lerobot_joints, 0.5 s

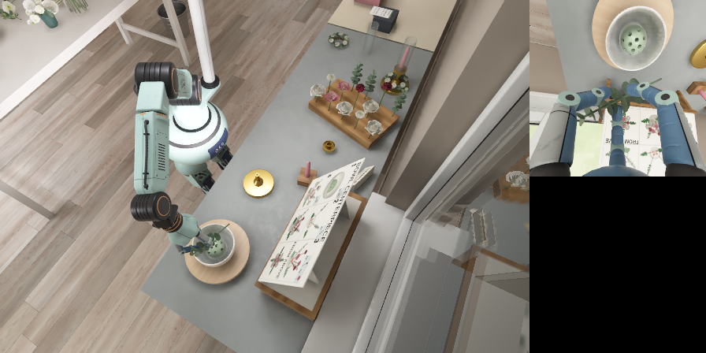R joints 58 32 77 23 65 -141, 374 -465 277, 27 8 -96, 26 95 16, 28, tips 0 -19 145, 21 10 146, -20 11 146. Torso joints 303. Base. Camera 760 -616 1236, -30 40 -87, 87 49 -7
{"j1.pos": 58.2, "j2.pos": 32.4, "j3.pos": 76.7, "j4.pos": 22.8, "j5.pos": 65.3, "j6.pos": -140.6, "grip.pos": 20, "thumb_x.pos": 0.0, "thumb_y.pos": -19.5, "thumb_z.pos": 145.4, "index_x.pos": 21.4, "index_y.pos": 10.1, "index_z.pos": 146.4, "middle_x.pos": -20.1, "middle_y.pos": 10.6, "middle_z.pos": 145.9, "t1.pos": 303.4, "forward.pos": 0.0, "left.pos": 0.0, "turn_left.pos": 0.0}

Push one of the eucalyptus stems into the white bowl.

{"j1.pos": 64.8, "j2.pos": 46.5, "j3.pos": 58.1, "j4.pos": 24.3, "j5.pos": 71.0, "j6.pos": -144.5, "grip.pos": 9, "thumb_x.pos": 0.0, "thumb_y.pos": -13.5, "thumb_z.pos": 143.0, "index_x.pos": 10.0, "index_y.pos": 5.5, "index_z.pos": 141.9, "middle_x.pos": -8.7, "middle_y.pos": 5.1, "middle_z.pos": 140.8, "t1.pos": 303.4, "forward.pos": 0.0, "left.pos": 0.0, "turn_left.pos": 0.0}
